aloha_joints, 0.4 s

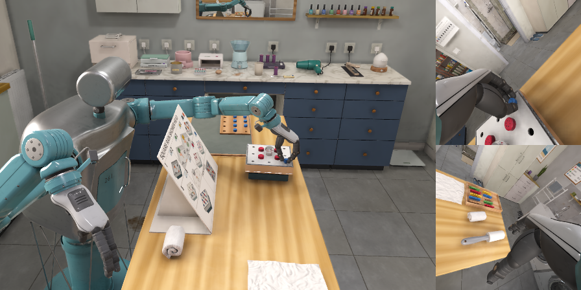R joints 145 84 -82 95 -106 105 -148, 465 -553 1072, 0 0 -100, 87 -50 0, 96, tips 15 -12 123, 21 106 124, 4 106 125. L joints 109 25 -71 57 59 -76 36, 762 222 925, 0 0 -100, -100 -10 0, 10, tips 15 -34 124, 24 -58 125, 6 -59 125. Torso joints 136. Base. Camera 836 -1047 1588, -23 87 -44, 97 26 1
[1.895, 0.433, -1.247, 0.999, 1.025, -1.329, 0.634, 0.10, 0.015, -0.034, 0.124, 0.024, -0.058, 0.125, 0.006, -0.059, 0.125, 2.523, 1.472, -1.428, 1.664, -1.855, 1.829, -2.587, 1.00, 0.015, -0.012, 0.123, 0.021, 0.106, 0.124, 0.004, 0.106, 0.125, 0.136, 0.000, 0.000, 0.000]

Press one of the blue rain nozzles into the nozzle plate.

[1.887, 0.435, -1.248, 0.999, 1.022, -1.322, 0.634, 0.00, 0.017, -0.051, 0.118, 0.022, -0.049, 0.122, 0.006, -0.051, 0.121, 2.523, 1.471, -1.428, 1.663, -1.856, 1.829, -2.586, 1.00, 0.015, -0.012, 0.123, 0.021, 0.106, 0.124, 0.004, 0.106, 0.125, 0.136, 0.000, 0.000, 0.000]
